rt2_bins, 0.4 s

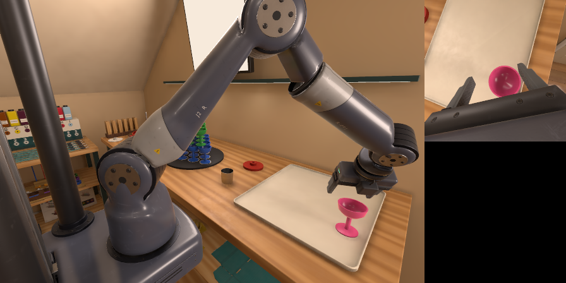R 547 -294 134, 49 29 -82, 51 -86 0, 87. Base. Camera -67 -383 445, 64 70 -30, 73 -68 -2

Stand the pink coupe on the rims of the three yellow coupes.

0 128 119 125 127 129 127 54 128 128 128
